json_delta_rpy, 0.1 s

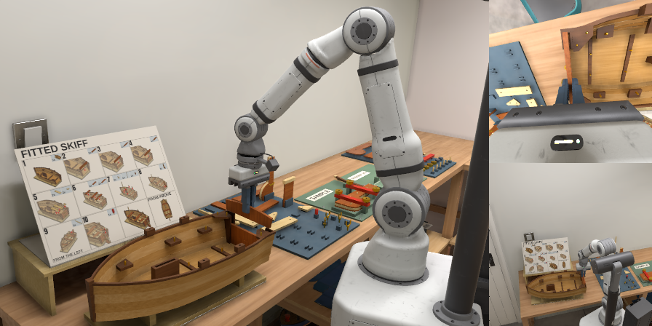R 449 -39 186, 0 0 -100, 41 91 0, 6. Camera 46 1097 698, 33 -89 -30, -93 -36 4

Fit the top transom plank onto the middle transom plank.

{"arm": {"grip": 0.00}}
